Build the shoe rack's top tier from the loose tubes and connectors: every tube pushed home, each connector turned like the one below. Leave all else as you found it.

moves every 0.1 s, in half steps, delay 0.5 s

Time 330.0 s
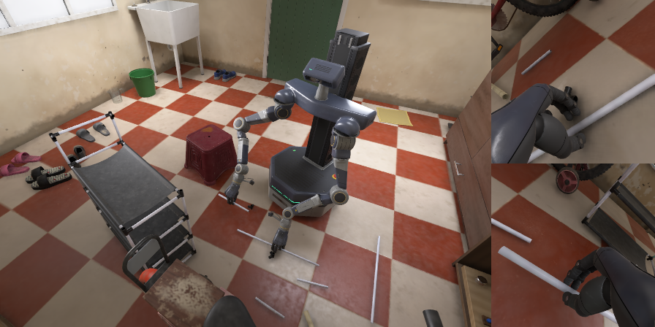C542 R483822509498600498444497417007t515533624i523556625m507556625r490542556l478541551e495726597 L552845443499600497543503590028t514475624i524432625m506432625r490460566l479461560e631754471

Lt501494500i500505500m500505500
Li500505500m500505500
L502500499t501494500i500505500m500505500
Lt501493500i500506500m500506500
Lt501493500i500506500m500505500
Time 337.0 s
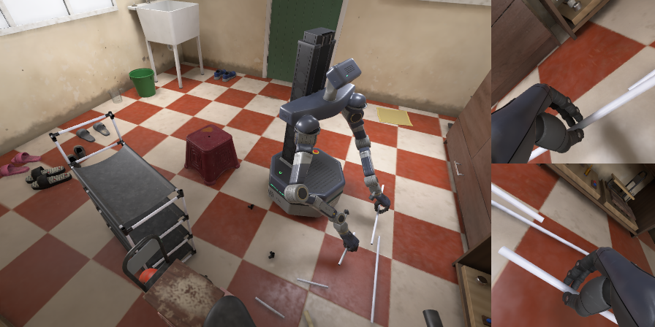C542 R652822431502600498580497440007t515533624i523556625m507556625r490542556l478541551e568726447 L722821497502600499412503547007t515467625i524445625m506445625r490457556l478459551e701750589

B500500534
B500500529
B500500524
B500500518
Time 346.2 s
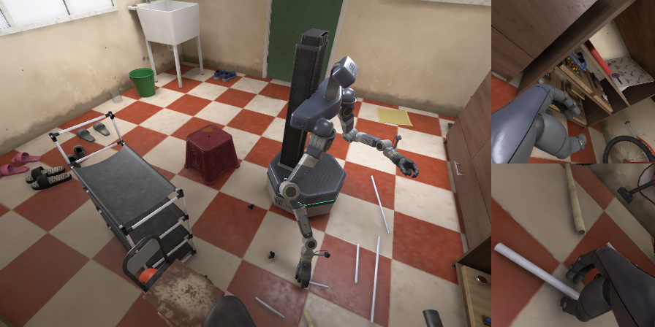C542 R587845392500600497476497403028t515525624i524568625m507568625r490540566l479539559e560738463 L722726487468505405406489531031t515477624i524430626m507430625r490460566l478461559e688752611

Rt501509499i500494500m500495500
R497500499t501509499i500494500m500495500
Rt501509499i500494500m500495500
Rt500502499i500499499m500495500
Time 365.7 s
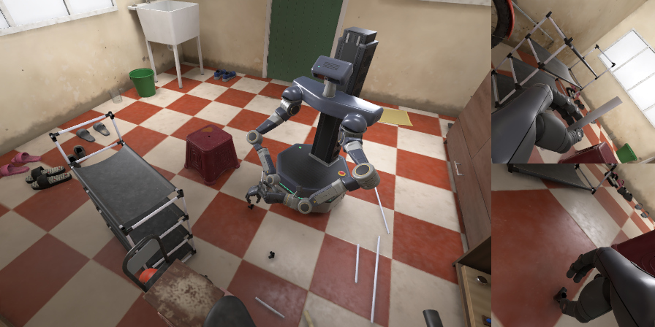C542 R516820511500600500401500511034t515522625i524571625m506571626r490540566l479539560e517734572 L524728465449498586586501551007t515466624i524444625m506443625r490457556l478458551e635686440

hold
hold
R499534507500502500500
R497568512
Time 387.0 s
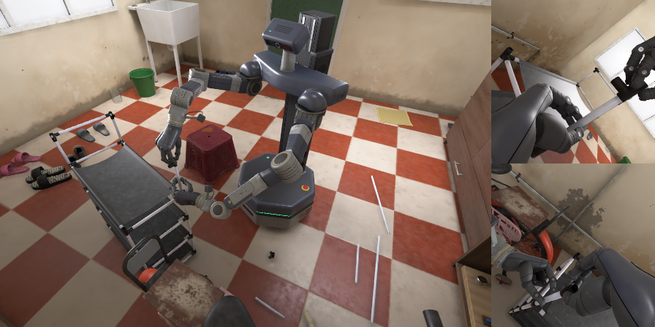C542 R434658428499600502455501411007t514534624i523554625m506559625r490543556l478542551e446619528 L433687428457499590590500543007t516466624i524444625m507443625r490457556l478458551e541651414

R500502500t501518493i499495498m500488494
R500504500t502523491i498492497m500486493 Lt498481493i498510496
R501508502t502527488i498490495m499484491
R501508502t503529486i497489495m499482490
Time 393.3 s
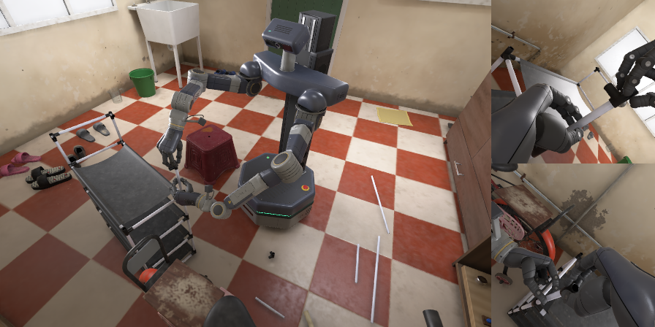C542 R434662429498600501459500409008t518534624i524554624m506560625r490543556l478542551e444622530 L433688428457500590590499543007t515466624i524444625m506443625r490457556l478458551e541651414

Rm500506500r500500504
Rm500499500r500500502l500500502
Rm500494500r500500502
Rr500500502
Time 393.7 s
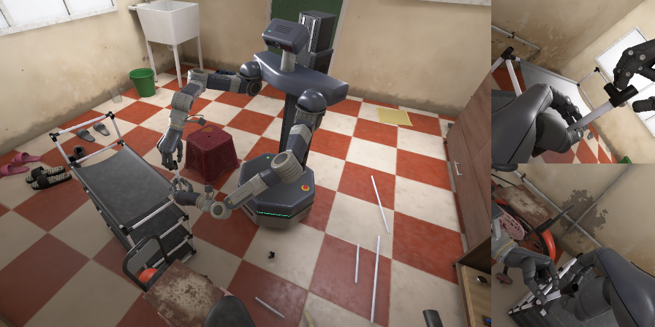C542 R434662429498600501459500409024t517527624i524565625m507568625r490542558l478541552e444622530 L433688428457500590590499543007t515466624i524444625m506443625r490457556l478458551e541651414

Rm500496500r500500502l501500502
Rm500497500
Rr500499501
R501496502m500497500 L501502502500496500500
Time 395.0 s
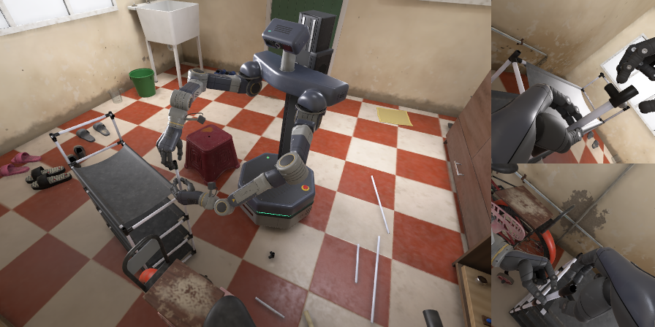C542 R434660429499600501459501409033t515522625i524571626m506570625r490540566l479539559e444621530 L433688428448500585585499552007t515465624i524443626m506443625r490457556l478458551e547651412

L501500502500498500500
hold
hold
hold
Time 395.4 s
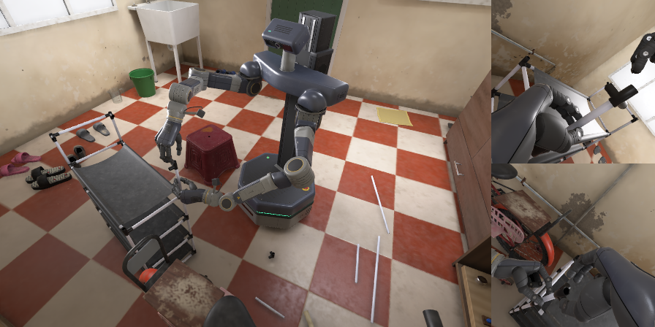C542 R434652428499600501459501409034t515522625i524571626m507571625r490540566l478539559e446618529 L433688428437500578578499563007t515465624i524443626m506443626r490457556l478458551e554655411

L501502502500494500500t502475490i497515494m499515491
L502502504500490500500t502474489m499516491
L503500503500490500500i497516493
L503500501500490500500i496515494m496516491
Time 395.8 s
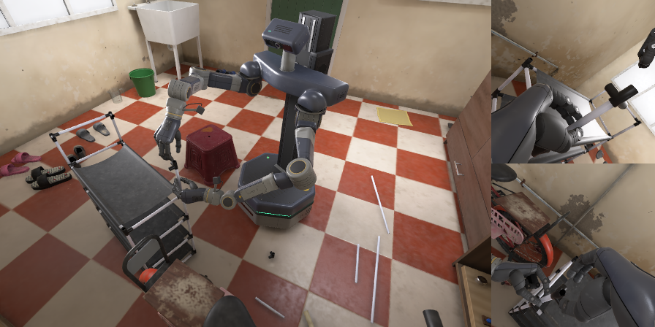C542 R434651428499600501459501409034t515522625i524571626m507571625r490540566l478539559e447617528 L433688428435500576576499565007t515465624i524443626m506443626r490457556l478458551e555656410

L501498502500488500500t502473488
L502498504499488498500
L503502503499488498500
L503504501500490500500
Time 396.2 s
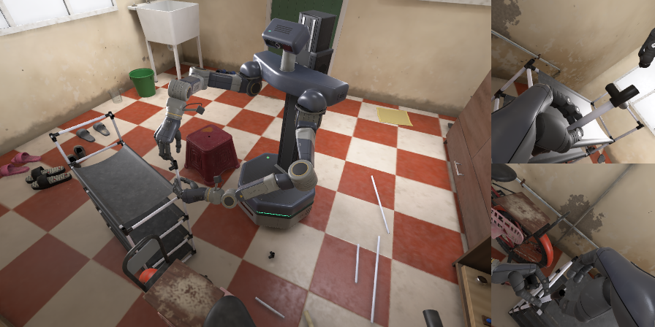C542 R434651428499600501459501409034t515522625i524571626m507571625r490540566l478539559e447617528 L433688428432500573573499568006t516465624i525444626m510443625r490457556l478458551e557658411

hold
L501504502499498498500t503474489i497516493
hold
hold
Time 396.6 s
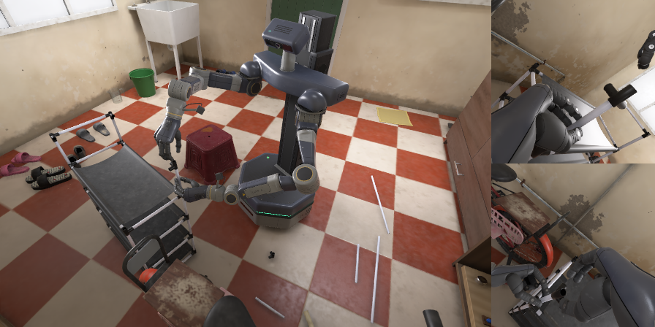C542 R434650429499600501459501409034t515522625i524571626m507571625r490540566l478539559e447617528 L433688428426500568568499574006t514465624i523443626m501443625r490457556l478458551e561664411

L501498502500500500500
hold
hold
Lt502474489i498517493m504517490
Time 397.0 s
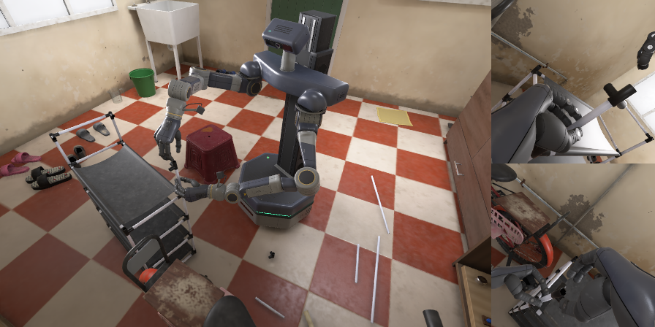C542 R434651428499600501459501409034t515522625i524571626m507571625r490540566l478539559e447618528 L433688428424500565565499576006t514465624i523443626m501443625r490457556l478458551e563669413

L501498502500500500500
hold
Lm496514492
hold
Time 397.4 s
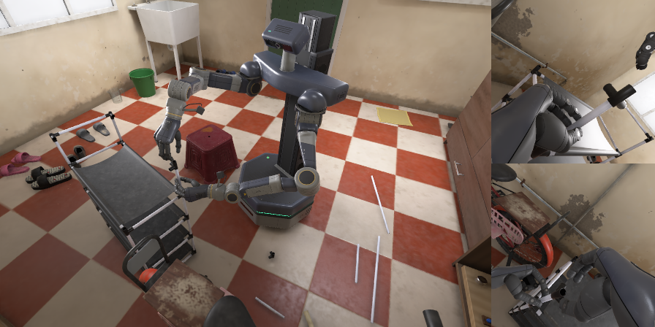C542 R434651428499600501459501409034t515522625i524571626m507571625r490540566l478539559e447618528 L434687428424500565565499576006t514465624i522443626m500443625r490457556l478458551e563669413

Lt501474489i496515493
L501498502t500487496i498507497m499507497
L501502502499498498500t501500500i501500500m502501500
Lt501502500i501499500m502499500
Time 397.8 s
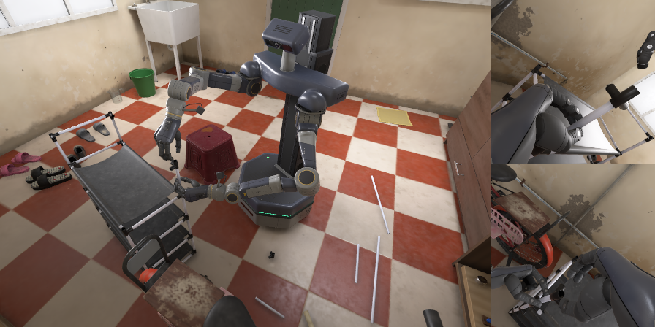C542 R434651428499600501459501409034t515522625i524571626m507571625r490540566l478539559e447618528 L434688428424500566566499576006t515465624i524444626m510444625r490457556l478458551e563669413

L500500500t500503500i500498500m502498499
Lt500503500i500497500m501497499
Lt500508500i500490499m501490499r500502502l500501502
Lt500512500i500487499m499487500r500501504l500501503
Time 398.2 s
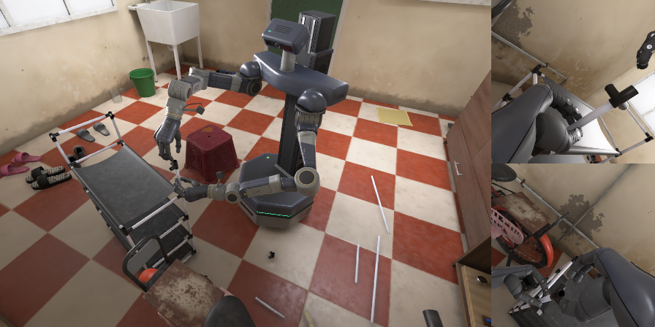C542 R434651428499600501459501409034t515522625i524571626m507571625r490540566l478539559e447617528 L434688428424500565565499576007t514465624i524443626m508443625r490457556l478458551e563669413

Lt500508500m498490500r500502507l501503504
Li499494500m497495500r500501506l501501505
Lm497499500r500500504
Lr500500502l500500503
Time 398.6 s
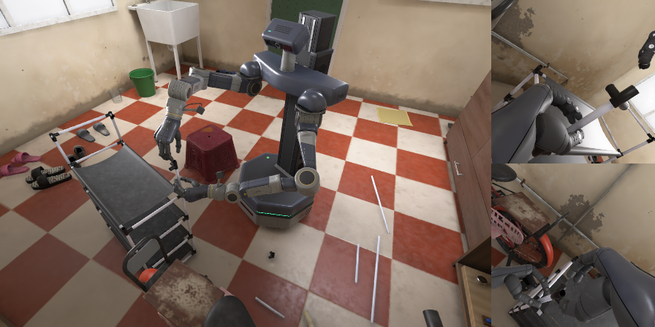C542 R434651428499600501459501409034t515522625i524571626m507571625r490540566l478539559e447617528 L433688428424500565565499576014t515469624i525441626m510440625r490457556l478458551e563669413

Lr500500502l500501502
Li500501500l500500502
Lr500500502
Lr500501501
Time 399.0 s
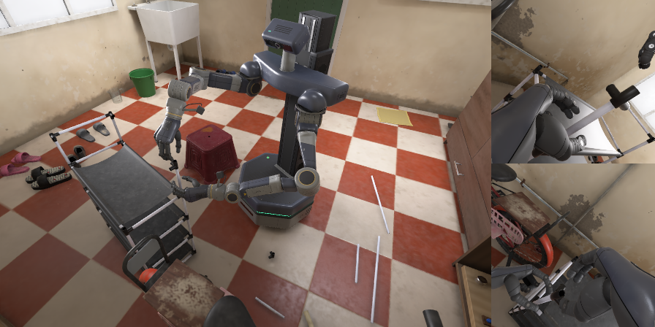C542 R434651428499600501459501409034t515522625i524571626m507571625r490540566l478539559e447618528 L433688428424501565565499576034t515478624i524429625m509429625r490459562l479461555e563669413

L501496502
hold
L501498502
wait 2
R500500504499500498500 L503498501
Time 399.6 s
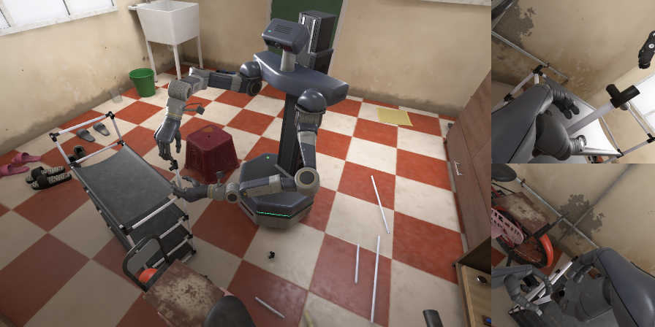C542 R434651428499600501459501409034t515522625i524571626m507571625r490540566l478539559e447618528 L433688428424501565565499576034t515478624i524429625m507429625r490460566l478461559e563669413

R497504514493500490500 L512498493t500497500i500501500m500501500
R497508523488502481500 L524500481t501488498i499505499m500505499r500499498l501500499
R495510528486504478500 L545506468t500497500i500501500m500501500r500499500l501500500
R496510530485504476500 L563514458498498496500t501488498i499506499m500506499r500500499l500500499
R497510529485504476500 L572524454494496487500t499504501i500499501m500500501r500500501l500501501
R496510530487504475500 L576534459489496479500t500496500i500502500m500503500r499500500l500501500
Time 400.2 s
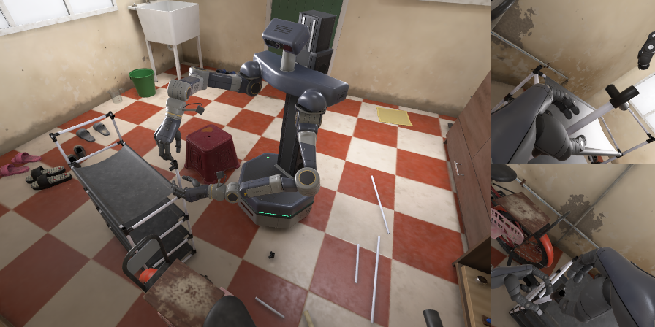C542 R434651429500600501459501409034t515522625i524571626m507571625r490540566l478539559e446618529 L434688428424500565565499576034t515478624i524429625m507429625r490460566l478460559e564669413

R495510528487502475500 L578542463485494476500t499507502i501498501m500498501r500500501l500500501
R495512528485504476500e482534545 L576548463485494474500
R497512528485504476500 L576550465485494474500
R496512530488504477500 L577552467485494474500t500502500
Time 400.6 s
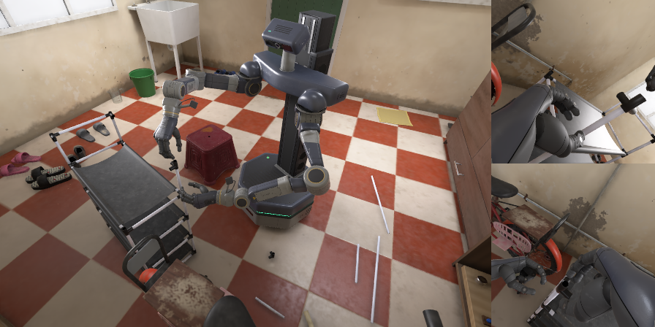C542 R434653434517598490457498410034t515522625i524571626m507571625r490540566l478539559e440623538 L445690420423503564564498577021t516469623i523433625m507433624r490460565l479460558e571665411

R496512530488502477500 L576552465485494474500
R495512528485502476500 L576550465485494474500
R497512528485504476500 L575550466486494473500
R497512528485504476500 L575550466486494473500
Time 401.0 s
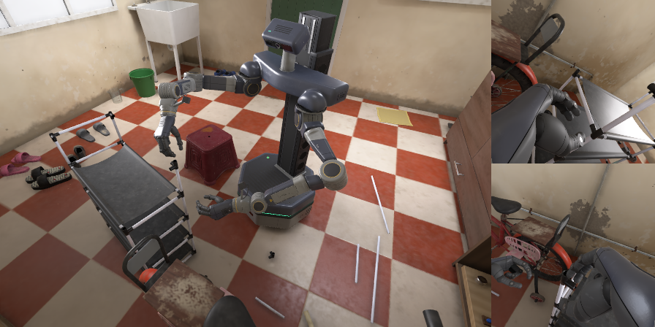C542 R433655439532593481454498411034t515522625i524571626m507571625r490540566l478539559e435630548 L459700412422521559560494580026t515473625i524432625m507432625r490460566l479461559e584656410

R497512528485504476500 L576552465485494474500
R497514528488504477500 L575552466485494476500
R497514529488502477500e506542534 L575552466485494476500
R497514529485502476500e509548531 L575552466486494473500
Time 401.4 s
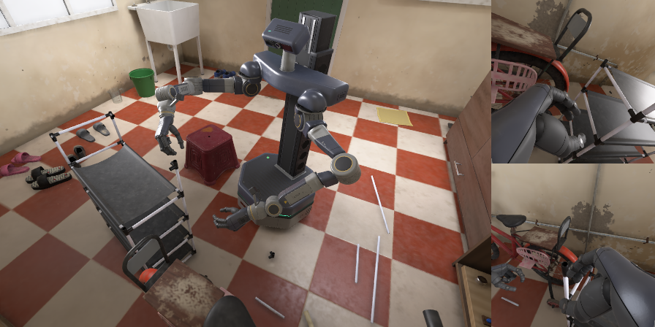C542 R433658445549581470451497413034t515522625i524571626m507571625r490540566l478539559e433640557 L479714403427545551554492584028t515475625i524432626m507432625r490460566l478461560e594649411

R497514528485504476500 L575550466486494473500
R497514528485504476500 L574550464485494474500
R497512528488504477500 L575552466485494474500
R498512527488504477500 L573554467485494474500
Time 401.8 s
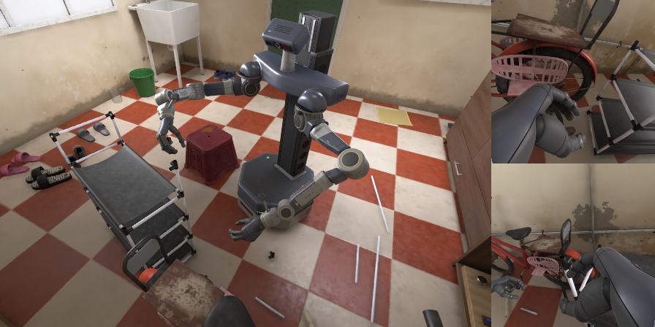C542 R432660450562568460448498415034t515522625i524571626m507571625r490540566l478539559e433651564 L496726395435563542548491587028t515475625i524432626m507432625r490460566l478461560e600645413

R498514527485502476500 L573554467485492474500
R498516527485502476500 L575552466485492474500
R498514527486504478500 L575552466485494474500
R498514527486504478500e526542519 L573554467486494473500
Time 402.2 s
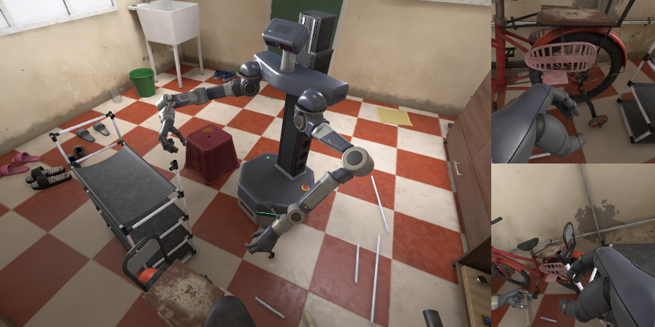C542 R432663456572551452445498416034t515522625i524571626m507571625r490540566l478539559e435662571 L513738387447579531542492590028t515475625i524432626m507432625r490460566l478461560e604644415

R498514527485502476500 L573554467486492473500
R498514527487502475500 L572554465485492474500
R498514527488504477500 L574554464485494474500
R499514529486504478500 L573554467485494474500
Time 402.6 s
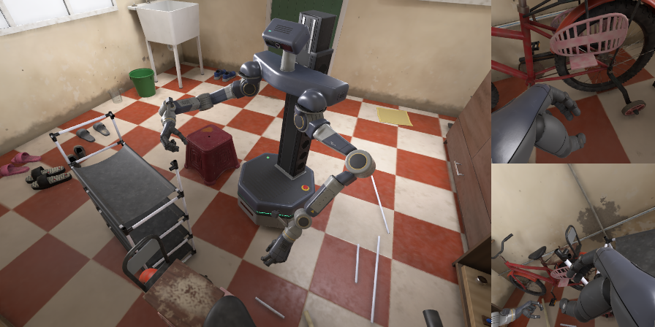C542 R431665461578532446443500418034t515522625i524571626m507571625r490540566l478539559e440674576 L530751379463591519536495593028t515475625i524432626m507432625r490460566l478461560e609649418

R500514526485504476500 L573552467485492476500
R499514524486502478500 L569550468486494478500
R500508515492500486500 L543530479491496484500
hold
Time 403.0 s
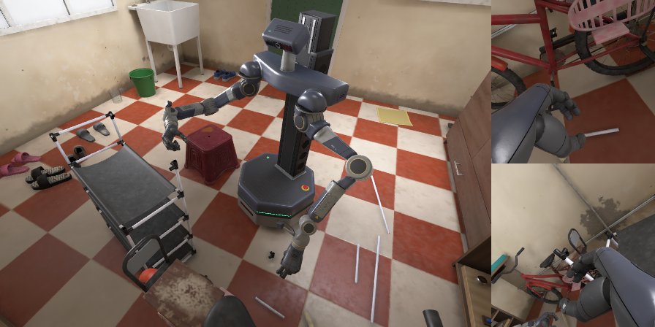C542 R431668467580512442441503419034t515522625i524571626m507571625r490540566l478539559e447683580 L547764371481598508530498595028t515475625i524432626m507432625r490460566l478461560e612658421

L500498500
hold
hold
hold
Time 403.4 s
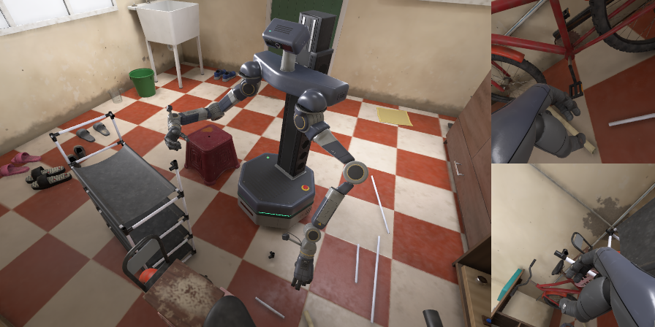C542 R431670471579494439439504421034t515522625i524571626m507571625r490540566l478539559e455693581 L561774364497600499526502597028t515475625i524432626m507432625r490460566l478461560e613669426

L498498501
L497498499
hold
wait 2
B498503496
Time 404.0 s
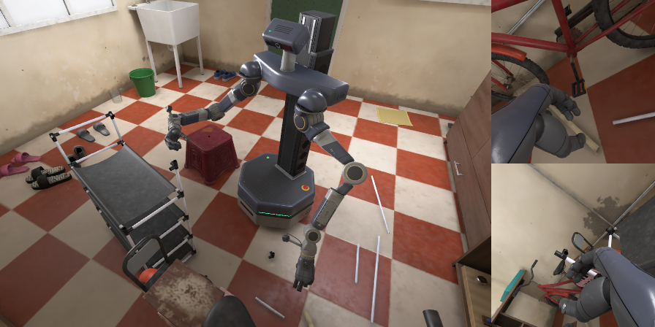C542 R431670472579492440440505420034t515522625i524571626m507571625r490540566l478539559e455693581 L563775363500600498525503597028t515475625i524432626m507432625r490460566l478461560e613670427

B491512484
B482524468
B475536454
B470544446
B468546442
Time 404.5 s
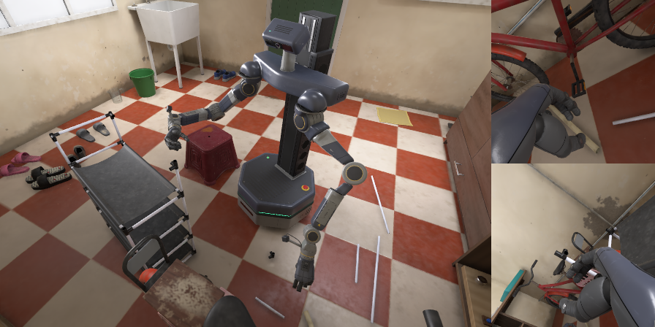C542 R431670472579492440440505420034t515522625i524571626m507571625r490540566l478539559e455693581 L562775363499600498525503597028t515475625i524432626m507432625r490460566l478461560e612670426

B469544444
B474538451
B481528463
B489516479
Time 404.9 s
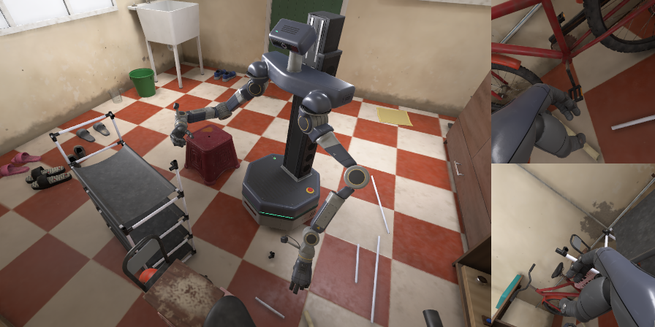C542 R435670478575492435435505424034t515522625i524571626m507571625r490540566l478539559e471693586 L559775361499600497532503595028t515475625i524432626m507432625r490460566l478461560e614670419

hold
hold
hold
hold
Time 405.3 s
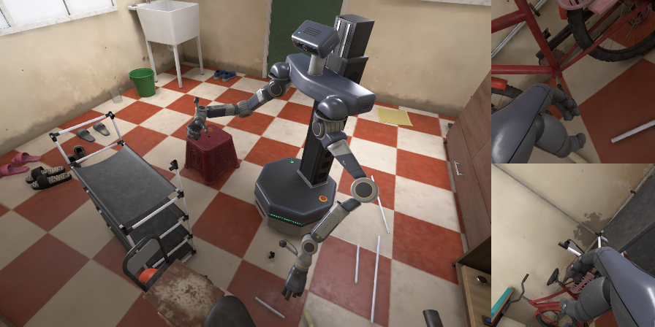C542 R451670492561492422422505438034t515522625i524571626m507571625r490540566l478539559e502693592 L551775354499600498549503587028t515475625i524432626m507432625r490460566l478461560e615670402

hold
hold
hold
hold
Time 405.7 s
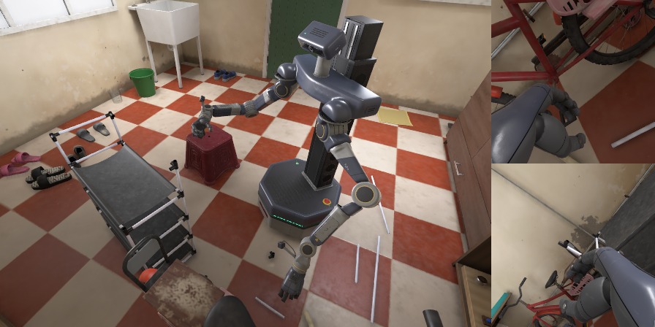C542 R454670494558492419419505441034t515522625i524571626m507571625r490540566l478539559e509693592 L549775352499600498552502585028t515475625i524432626m507432625r490460566l478461560e615670399

R501504502 L500504500
R501514502e499514498 L500514500e497516499
R501526502e498528501 L501524502e499526498
R500536500e498538501 L501534502e502536499
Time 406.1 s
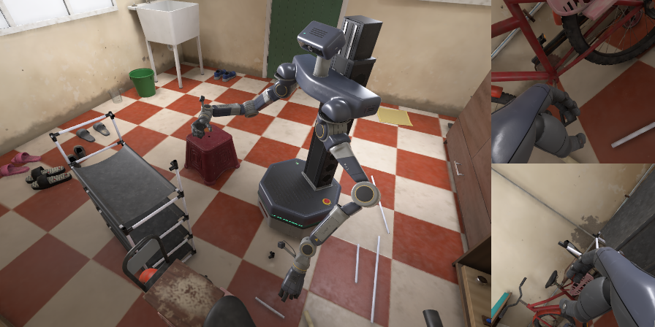C542 R454670494559492419419505441034t515522625i524571626m507571625r490540566l478539559e509693592 L549775352499600498552503586028t515475625i524432626m507432625r490460566l478461560e615670399

R503542501e499542498 L500542500e498546501
R503552501e503546497 L500552500e495554504
R501548502e503544497 L500546500e496548502
R501540502e499540498 L500540500e498542501
R501534502e497538499 L500534500e499538498
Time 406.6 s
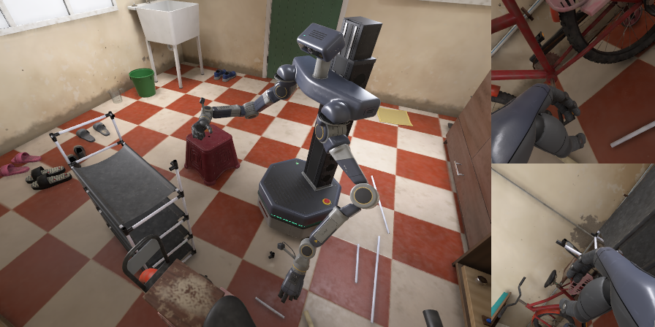C542 R454674495559492419419505441034t515522625i524571626m507571625r490540566l478539559e509697592 L549779352499600498552502586028t515475625i524432626m507432625r490460566l478461560e614673399

R501536502e498540501 L501536502e499538498
R503540501e498542501 L501538502e500540500
R502542499e500542500 L500540500e500542500
R500540500e499542498 L500540500e498542501
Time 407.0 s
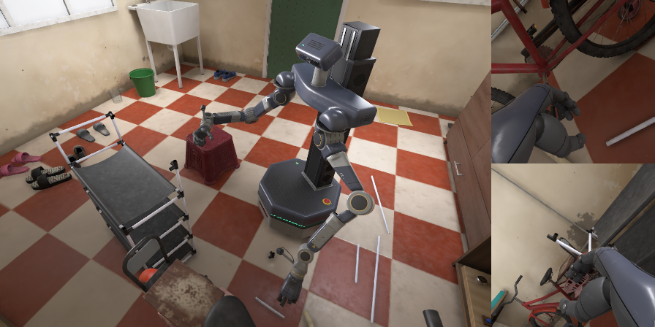C542 R454684494559492419419505441034t515522625i524571626m507571625r490540566l478539559e509706592 L549789352499600498552502586028t515475625i524432626m507432625r490460566l478461560e614684399

R501540502e499540498 L500540500e498542501
R501536502e500538500 L500536500e499538498
R501538502e500540500 L500538500e500540500
R501538502e498540501 L501538502e500540500
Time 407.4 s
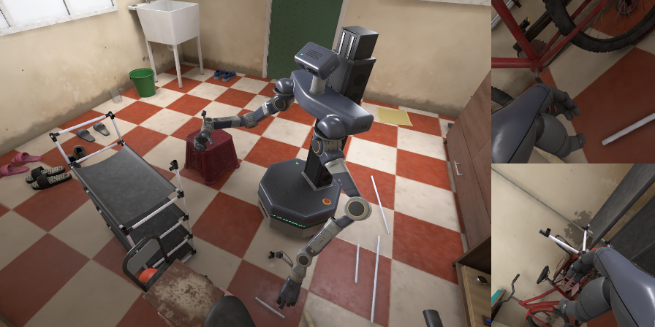C542 R454693495559492419419505441034t515522625i524571626m507571625r490540566l478539559e509715592 L549798352499600498552503585028t515475625i524432626m507432625r490460566l478461560e614693399

R501542502e500542500 L501540502e500542500
R501540502e499542498 L500538500e499540498
R500540500e499542498 L500540500e497540499
R500534500e498538501 L500534500e499536498
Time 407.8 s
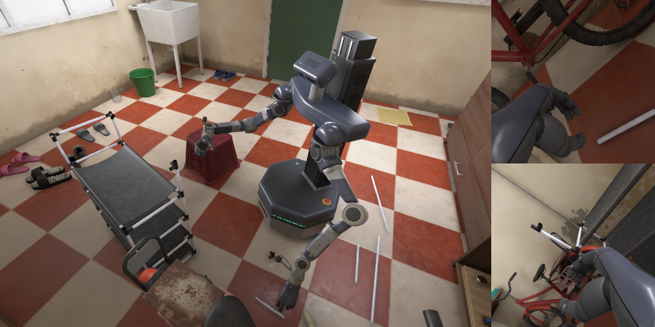C542 R454702494559492419419505441034t515522625i524571626m507571625r490540566l478539559e509724592 L549807352499600498552503586028t515475625i524432626m507432625r490460566l478461560e614702399

R501526502e495534504 L500526500e503530497
R503514501e497522503 L502514499e503518497
hold
R501500502
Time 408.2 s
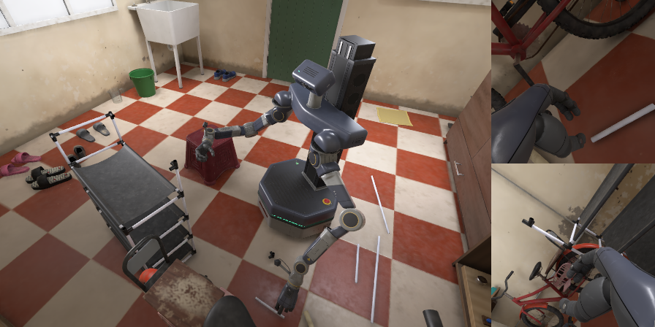C542 R454711495559492419419505441034t515522625i524571626m507571625r490540566l478539559e509733592 L549816352499600498552503586028t515475625i524432626m507432625r490460566l478461560e614711399

hold
hold
hold
L495540498
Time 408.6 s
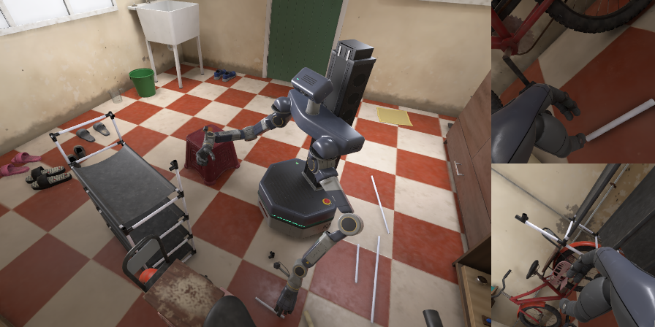C542 R454717494559492419419505441034t515522625i524571626m507571625r490540566l478539559e509740592 L549822352499600498552503586028t515475625i524432626m507432625r490460566l478461560e615717399

L492578497498502501500
R500500500 L493582499
L497564499
L497550499
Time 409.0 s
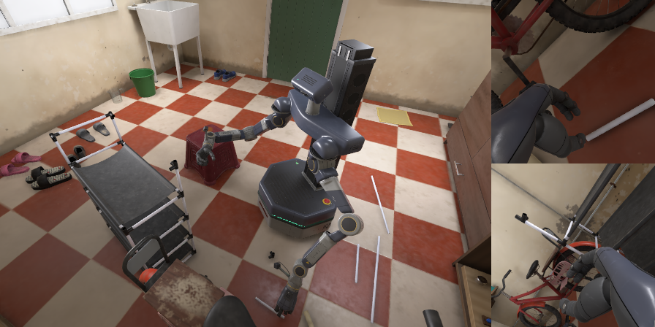C542 R454717495559492419419505441034t515522625i524571626m507571625r490540566l478539559e509740592 L549822352499600498552503586028t515475625i524432626m507432625r490460566l478461560e615717399

L497540499
L500528500
L500516500
L500506500
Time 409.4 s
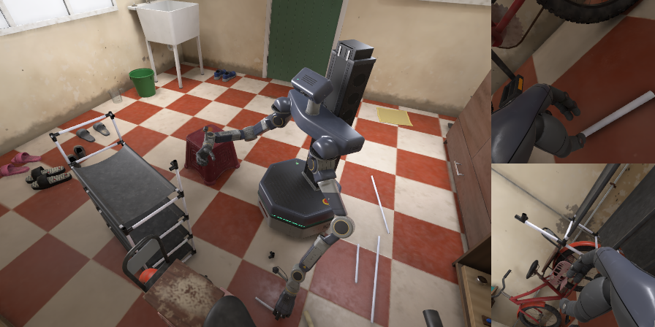C542 R454717495559492419419505441034t515522625i524571626m507571625r490540566l478539559e509740592 L548835352499600497553503585028t515475625i524432626m507432625r490460566l478461560e609728403

hold
hold
Lt500494500i500506500m500505500
L500500500
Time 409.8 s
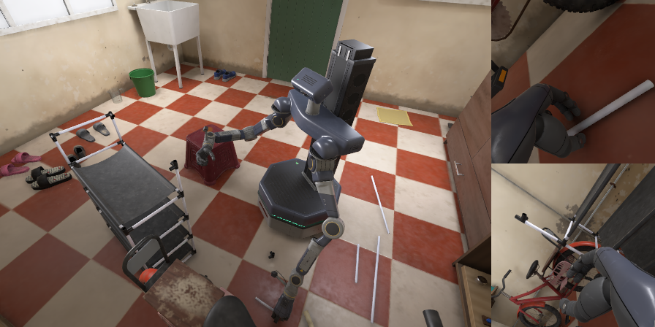C542 R454717495559492419419505441034t515522625i524571626m507571625r490540566l478539559e509740592 L547844352499600497553503585028t515475625i524432626m507432625r490460566l478461560e603736408

Li500506500m500505500
L500498500t500493500i500506500m500505500
Lt500493499i500506500m500505500
Lt500494500i500506500m500505500
Lt500494500i500507500m500505500
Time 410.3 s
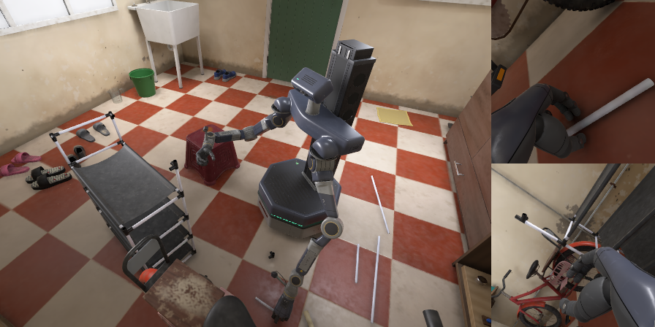C542 R454717495559492419419505441034t515522625i524571626m507571625r490540566l478539559e509740592 L547845352499600497552503585028t515475625i524433626m507432625r490460566l478461560e603737408

Lt500499500i500504500m500505500
L499500498t500500499i499501499m500505500
Lt500493498i499505498m500501499
Lt501487497i499505498m499502498r500500498l501500498
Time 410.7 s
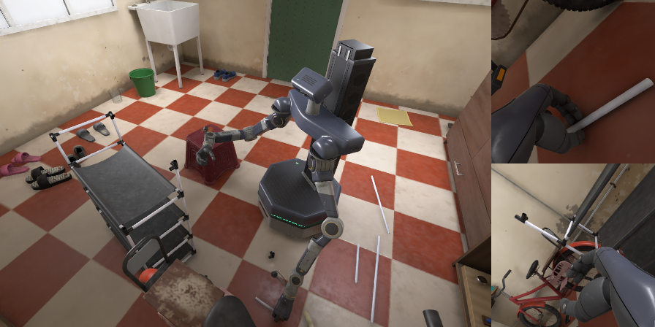C542 R454717495559492419419505441034t515522625i524571626m507571625r490540566l478539559e509740592 L547845352499600497552503585014t515469625i524441626m507439625r490460566l478461560e603737408

Lt501484496i499507498m499503498r500500497
Ll501500497
L500502500t501487496m500505498r500500497
Lr500500497l500500498
